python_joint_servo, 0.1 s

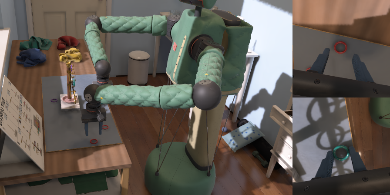R joints 87 23 -101 113 82 -80 1, 622 74 27, 1 0 -100, -100 0 -1, 36. L joints 101 64 -114 107 90 -76 -48, 729 423 65, 0 0 -100, 100 -1 0, 52. Torso joints 615. Base. Camera 933 1677 973, -30 -82 -49, -95 30 8
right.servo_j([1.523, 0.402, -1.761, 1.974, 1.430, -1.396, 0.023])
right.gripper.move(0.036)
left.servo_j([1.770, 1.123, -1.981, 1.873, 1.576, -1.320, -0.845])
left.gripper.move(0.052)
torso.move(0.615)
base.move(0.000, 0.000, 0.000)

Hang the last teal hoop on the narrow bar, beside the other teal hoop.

right.servo_j([1.566, 0.404, -1.763, 2.013, 1.378, -1.400, 0.069])
right.gripper.move(0.027)
left.servo_j([1.776, 1.123, -1.987, 1.875, 1.577, -1.318, -0.844])
